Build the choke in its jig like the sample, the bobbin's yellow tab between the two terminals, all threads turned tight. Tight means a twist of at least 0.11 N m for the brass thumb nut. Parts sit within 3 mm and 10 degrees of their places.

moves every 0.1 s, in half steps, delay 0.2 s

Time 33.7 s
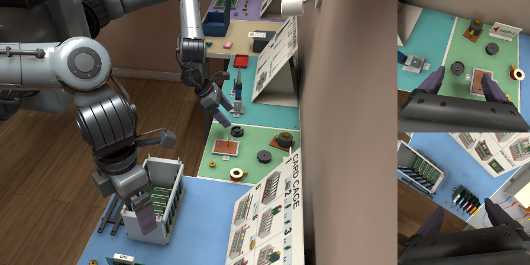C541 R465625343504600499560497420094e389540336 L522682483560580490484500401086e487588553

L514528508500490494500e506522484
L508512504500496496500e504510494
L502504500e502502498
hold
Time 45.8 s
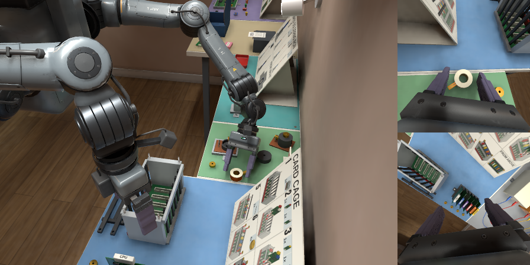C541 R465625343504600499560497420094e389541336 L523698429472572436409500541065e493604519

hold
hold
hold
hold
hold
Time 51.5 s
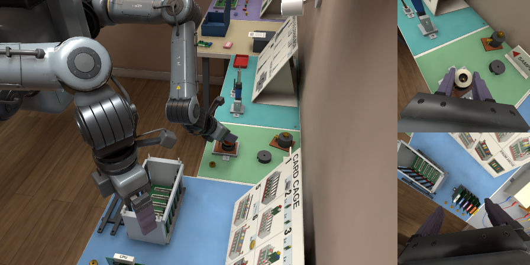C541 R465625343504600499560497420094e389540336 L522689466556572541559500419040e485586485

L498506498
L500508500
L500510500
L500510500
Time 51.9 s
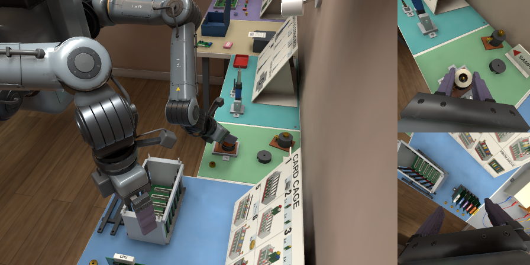C541 R465625343504600499560497420094e389540336 L521691466556572541559500419040e485586485

L500512500
L502510500
L502508500
L500506500
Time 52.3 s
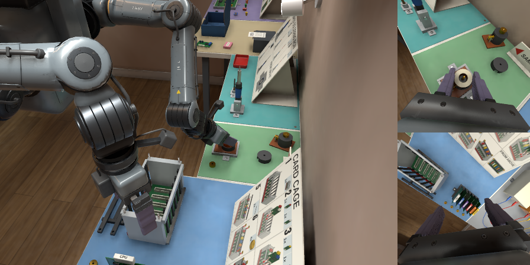C541 R465625343504600499560497420094e389540336 L521693466556572541559500419040e485588484

hold
hold
L500502500500500500511
hold
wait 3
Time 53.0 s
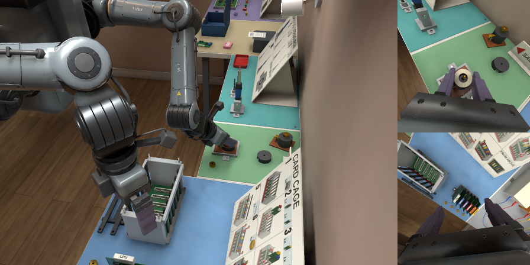C541 R465625343504600499560497420094e389540336 L521694466556572541559500419040e485589484

hold
hold
hold
L502484500500508500500
L504470498500518500500
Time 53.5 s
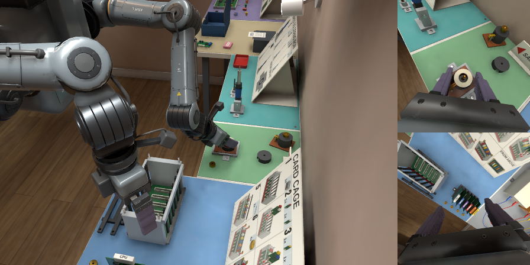C541 R465625343504600499560497420094e389540336 L521694466556572541559500419051e485590484

L514470494500526500500
L522480490500532500500
L530490487500534498500
L532500483500534500521
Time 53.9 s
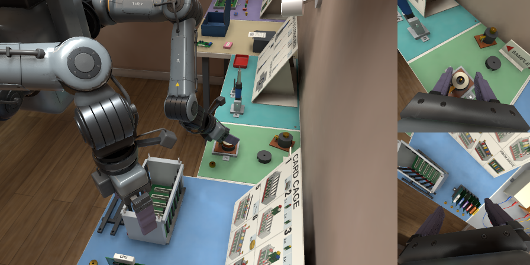C541 R465625343504600499560497420094e389540336 L523689465562571532545500411051e486584487

L534506481500534500500e517502546
L536508481500536500500e521510558
L538510483500536500500e519510560
L538510483500536500500e517510562
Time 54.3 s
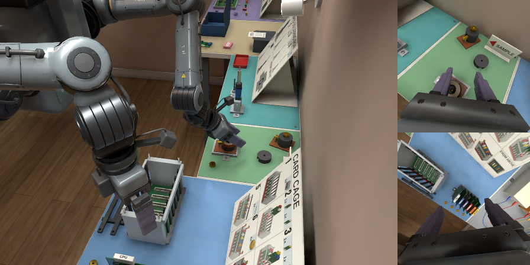C541 R465624343504600499560497420094e389540336 L530689461569571515521500402051e488581494

L538512481498536500500e515510560
L538514481498536500500e511508558
L538514481498536500500e509510554
L536514481500534500500e507516550
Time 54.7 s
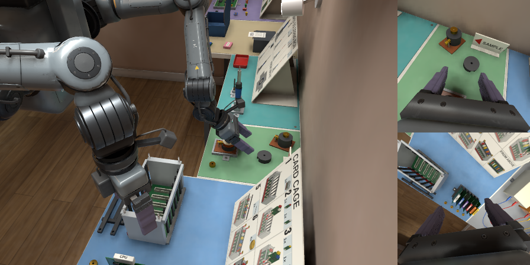C541 R465625343504600499560497420094e389540336 L539692457570571496494501400072e492583507

L532512483500530500500e505516542
L526510485498526500500e503516540
L520508490498520500500e503516530
L512504494498514500500e502510518
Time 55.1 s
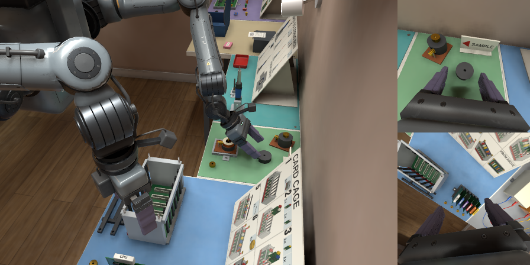C541 R465625343504600499560497420094e389540336 L546694453568571480470501405072e493586517

L506502496e500506512
hold
hold
hold
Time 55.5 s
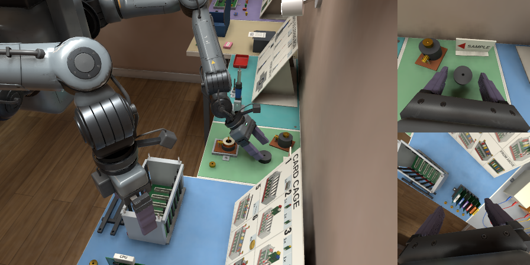C541 R465625343504600499560497420094e389540336 L549695452566571473462500407072e493588522

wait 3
L508514496e502522502
L516526494e502540506
L516528496e502538504
L512520496e500530504
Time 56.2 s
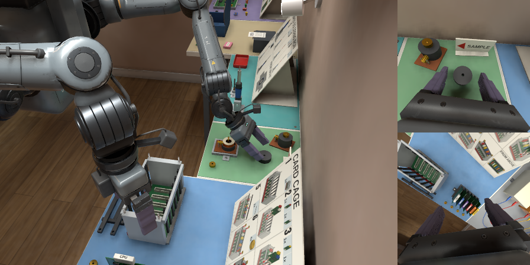C541 R465625343504600499560497420094e389540336 L549695452566571473462500407072e493590522

L506510498
hold
L500500500
L498500500500500500473
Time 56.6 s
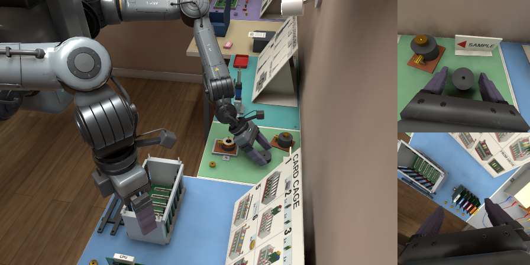C541 R465624343504600499560497420094e389540336 L552701451566571473462500407072e493597523

hold
L500500500e500506508
Le500508510
hold
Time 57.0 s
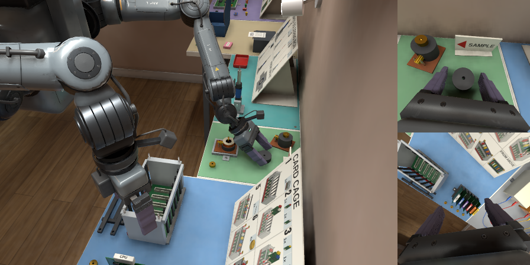C541 R465625343504600499560497420094e389540336 L552701451566571473462500407072e493597523

hold
hold
L500500500500500500496
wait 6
L494476502500506500500e499494528
L484454506500514500500e495490560
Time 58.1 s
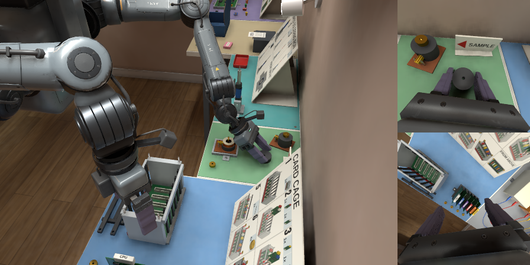C541 R465625343504600499560497420094e389540336 L552701451565571473462500407049e493598524

L460444519500522500500e488492594
L431444529500532500500e478484612
L411452536500536500500e470486617
L407460536500534500500e464494609
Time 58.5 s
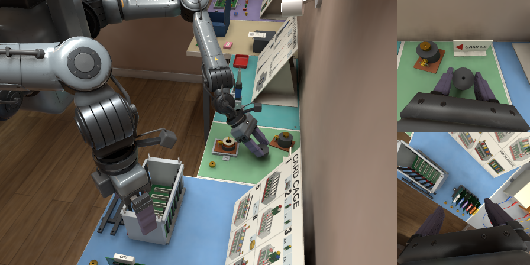C541 R465625343504600499560497420094e389540336 L549694452563571469456500410049e492596537

L413472534500532500500e462494591
L427478527498528500500e463496575
L452496519498520500500e473508553
L474508511500514500500e483516530
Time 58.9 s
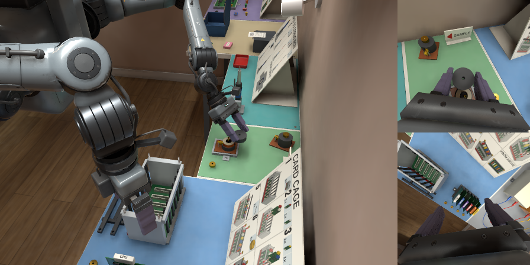C541 R465625343504600500560497420094e389541336 L528683461552571453433501426049e484594559

L490508502
hold
hold
hold
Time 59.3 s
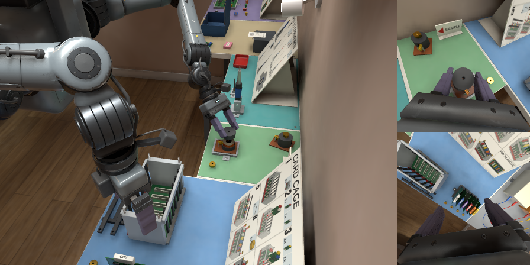C541 R465625343504600499560497420094e389540336 L521684463547571447425501434049e480596567

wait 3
L500502500
L500504500
L500506500
L502508500
L502510500
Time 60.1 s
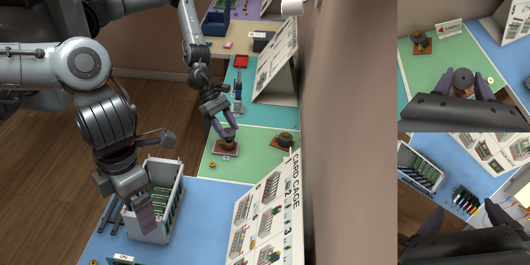C541 R465625343504600499560497420094e389540336 L521684463547571447425500434049e480596567

L500510500
L498510500
L500510500
L500510500
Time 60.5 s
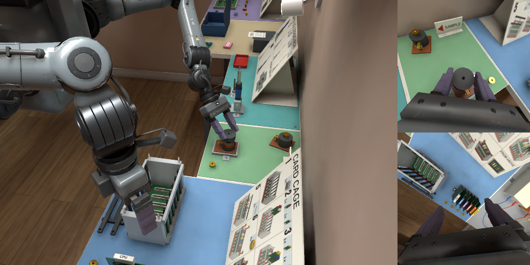C541 R465625343504600499560497420094e389540336 L521686463547571447425501434049e481598566

L500510500
L500510500
L500510500
L500510500
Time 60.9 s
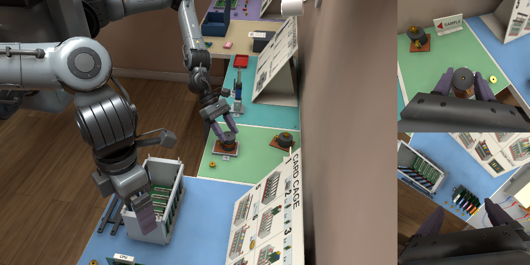C541 R465625343504600499560497420094e389540336 L521689463547571447425501434049e481599566

L500510502
L500510502
L500510500
L500510500
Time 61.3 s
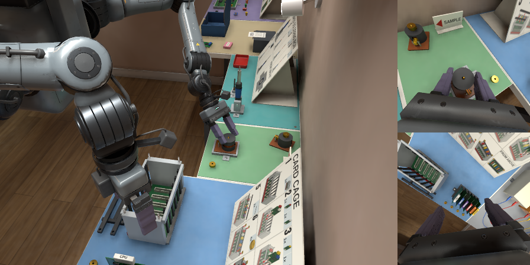C541 R465625343504600499560497420094e389540336 L521691463547571447425501434049e481600565

L500510500
L500508500
hold
hold
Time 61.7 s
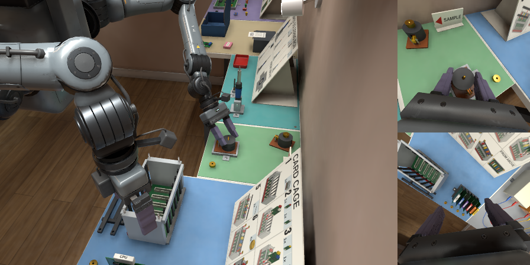C541 R465625343504600499560497420094e389540336 L521693463547571447425500434049e481602565

L500504500500500500510
hold
L500502500
hold
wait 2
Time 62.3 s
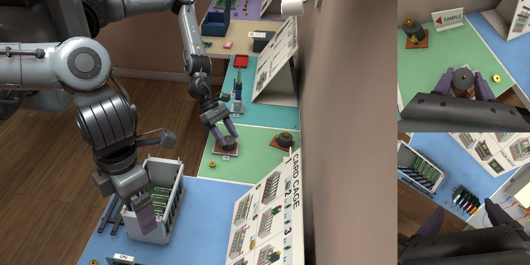C541 R465625343504600499560497420094e389540336 L521693463547570447425500434049e481602565

L500500500
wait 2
L500480500506496506500
L498460498512492512500
L494456490516488516500
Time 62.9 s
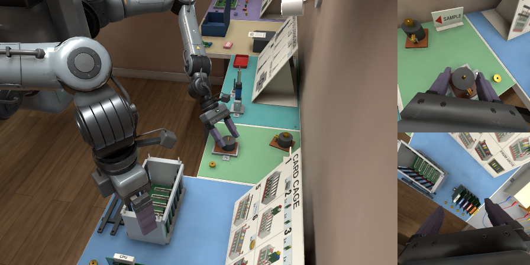C541 R465625343504600499560497420094e389540336 L521694463547570447425500434059e481602565

L486468482520484520500e535452435
L480482476522480524500
L477492470522480524485
L473504467520482524500
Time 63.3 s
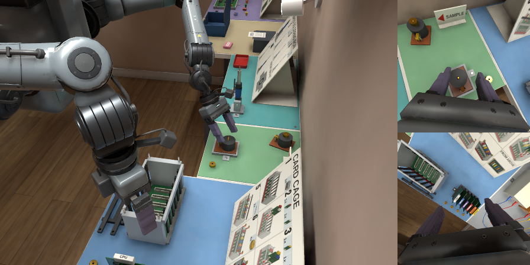C541 R465625343504600499560497420094e389540336 L519685461541583462432500427059e486593557

L471512465521482526500
L469518465519482528500
L467520463519482526500
L469522465517482526500
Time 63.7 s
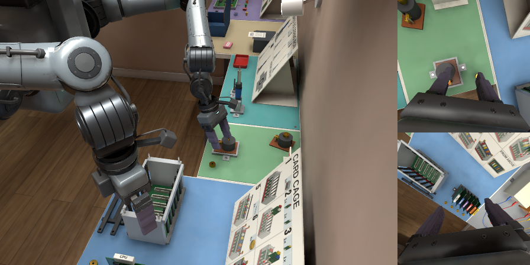C541 R465625343504600499560497420094e389540336 L514686455530593478442500419059e492590537

L471524467515482526500
L477530474515484526500
L484534480510486522500
L490532490506490516500
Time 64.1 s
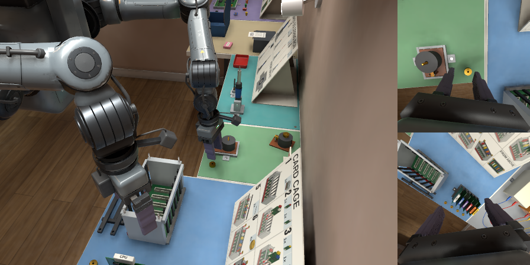C541 R465625343504600499560497420094e389540336 L507691447513599493454500411044e493593518

L496526500504494510500
L500516502
hold
hold
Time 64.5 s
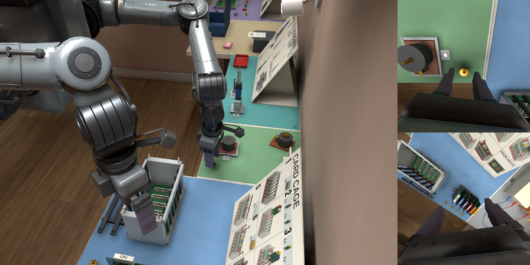C541 R465625343504600499560497420094e389540336 L504698444500600500461500408044e493598510

hold
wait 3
L500512500
L500522500
L500522500
